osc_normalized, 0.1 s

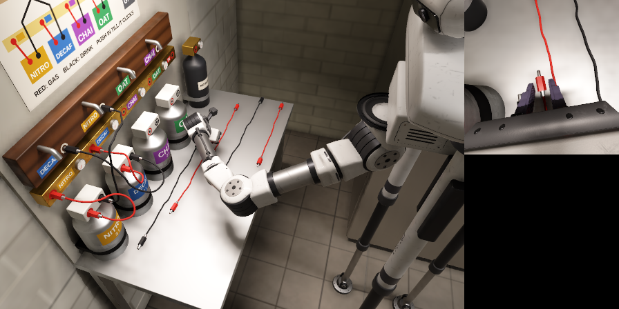R 789 -235 19, 1 -54 -84, -100 1 -1, 28. Base. Camera 357 671 987, 25 -64 -73, -95 -32 -4

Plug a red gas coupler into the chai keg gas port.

[0.000, 0.000, 0.000, 0.000, 0.000, 0.000, 1.00, 0.000, 0.000, 0.000]
